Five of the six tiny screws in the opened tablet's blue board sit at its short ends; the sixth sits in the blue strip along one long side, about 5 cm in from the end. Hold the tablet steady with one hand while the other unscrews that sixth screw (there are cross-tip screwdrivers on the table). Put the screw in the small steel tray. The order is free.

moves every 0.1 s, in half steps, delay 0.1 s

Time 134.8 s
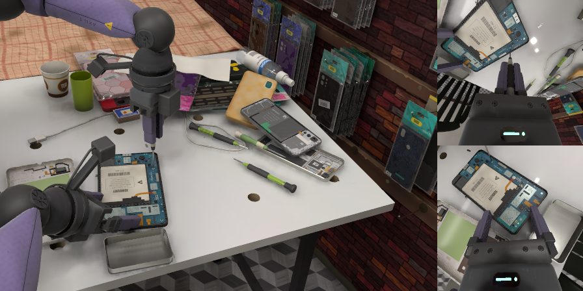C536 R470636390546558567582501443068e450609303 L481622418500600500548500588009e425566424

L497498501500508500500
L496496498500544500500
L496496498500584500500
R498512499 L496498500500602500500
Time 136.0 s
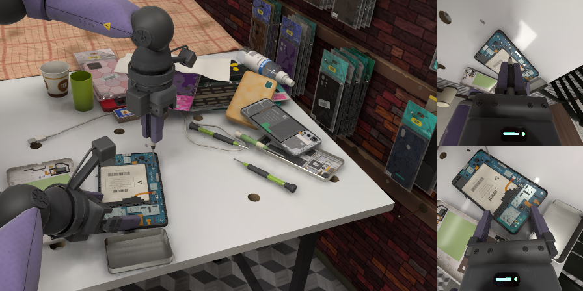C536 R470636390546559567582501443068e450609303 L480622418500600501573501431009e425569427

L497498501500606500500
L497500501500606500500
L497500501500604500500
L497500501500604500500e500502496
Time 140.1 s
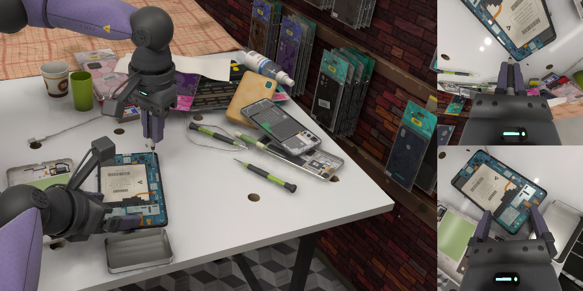C536 R470637390546558567582500443067e451610303 L480622419500600500418500557009e425573428

L495502502
L496502500
L496502498
L498502499
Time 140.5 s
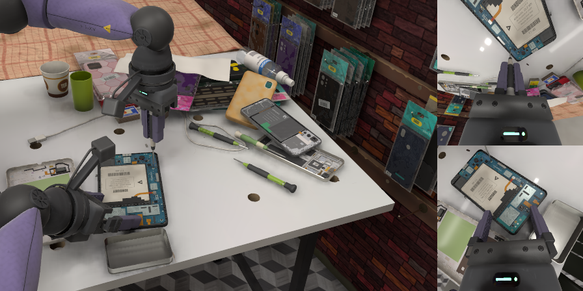C536 R470637390546558567582500443067e451610303 L480622419500600500418500557009e425573428

L498502504
hold
L496502500
hold
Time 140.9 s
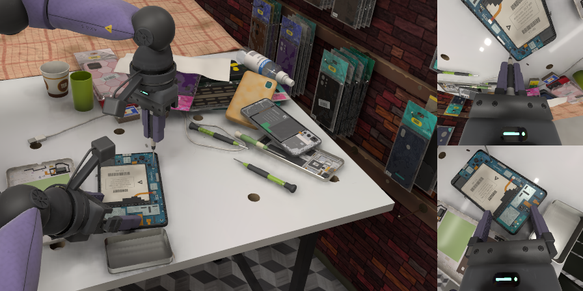C536 R470637390546558567582500443067e451610303 L481622419500600500418500557009e425573427

hold
L495502497
hold
L498502499
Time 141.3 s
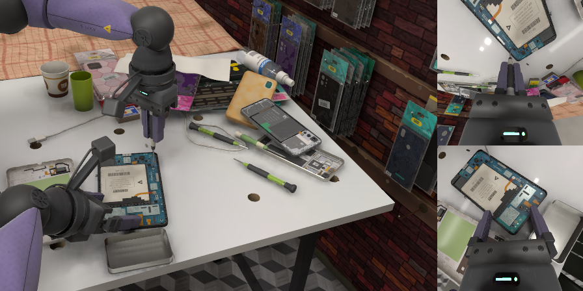C536 R470637390546558567582500443067e451610303 L480622419500600500418500557009e425573428

L499502502
L497502501
L493502501
L496502498
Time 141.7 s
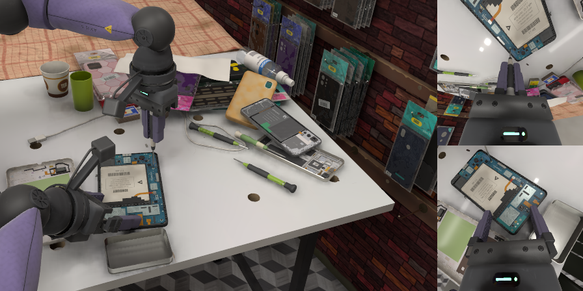C536 R470637390546558567582500443067e451610303 L480622419500600500418500557009e425573427

L499502497
L498502499
L497502503
hold
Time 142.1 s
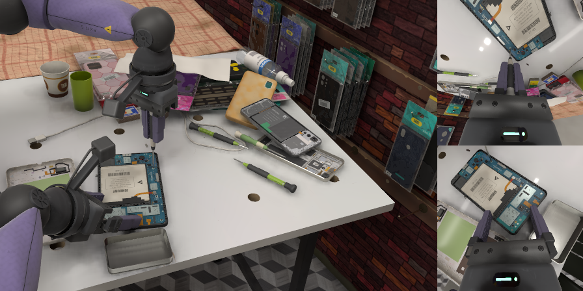C536 R470637390546558567582500443067e451610303 L480622419500600500418500557009e425573427

L496502500
L496502498
hold
hold
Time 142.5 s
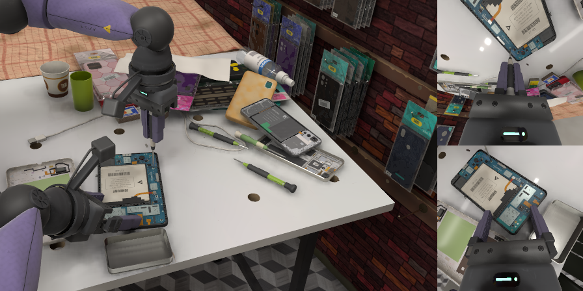C536 R470637390546558567582500443067e451610303 L480622419500600500418500557009e425573428

L497504501500454500500
L496504500500410500500
L496504500500396500500
L496504500500394500500e503494495
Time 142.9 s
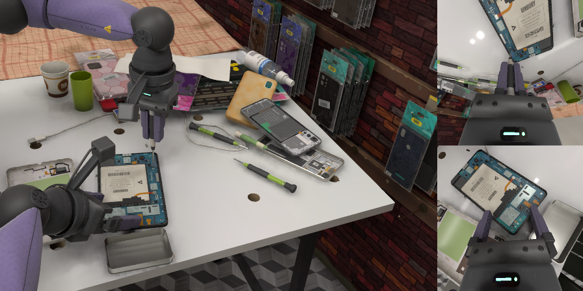C536 R470637390546558567582500443067e451610303 L480622419500600500404500527009e425573428

L496504500500394500500
L496504500500394500500
L496504500500394500500
L496504498500394500500
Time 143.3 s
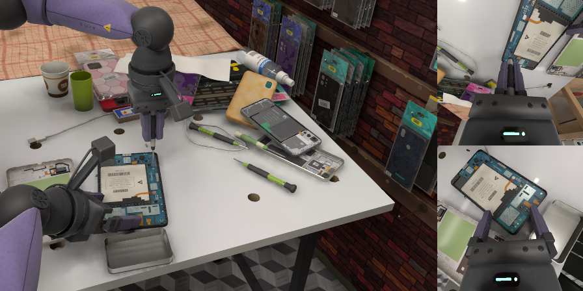C536 R470637390546558567582500443067e450610303 L480622419500600500414500450009e425571427

L496504498501394498500
L496504498501394498500
L496504498500392500500
L496504498500392500500
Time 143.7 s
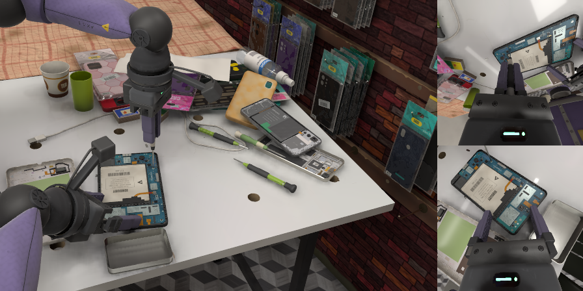C536 R470637390546558567582500443067e450610303 L480622418500600500476500403009e424570428

L496504498500394500500
L498504499500394500500
L498504499500394500500
L498504499500394500500
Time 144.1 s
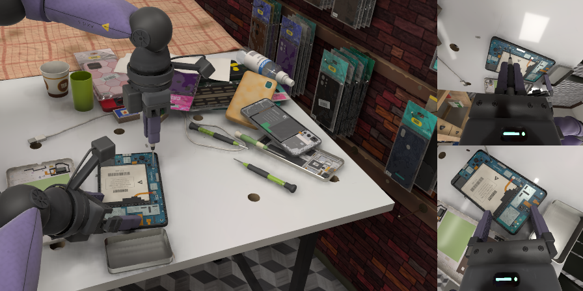C536 R470637390546558567582500443067e450610303 L480622418500600500553500415009e424569427

L498504499500394500500e504494491
L498504499500392500500
L498504499500392500500
L498504499500394500500
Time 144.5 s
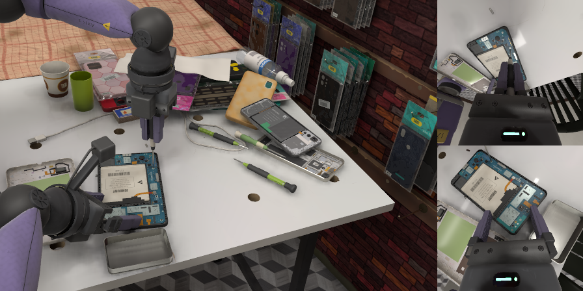C536 R470637390546558567582500443067e451610303 L480622418500600500598500480009e425568426

L498504499500394500500
L497504501500394500500
L497504501500394500500
L497504501500400500500
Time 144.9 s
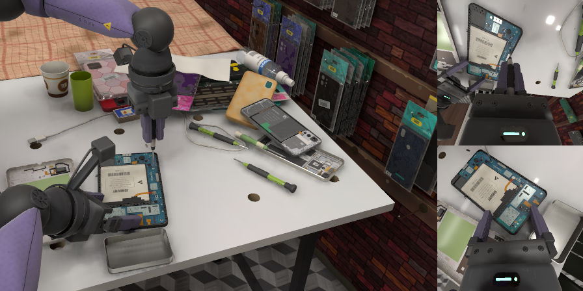C536 R470637390546558567582500443067e451610303 L480622418500600500583500556009e425567425

L497504501500438500500
L497504501500478500500
hold
hold
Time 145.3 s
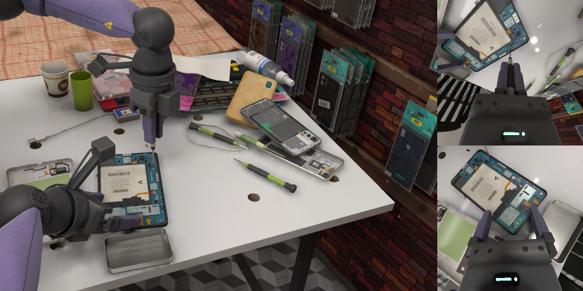C536 R470637390546558567582500443067e451610303 L480622418500600500548500588009e425566424

L497502501
L497498501500506500500
L496496498500544500500
R498512499 L496496498500584500500
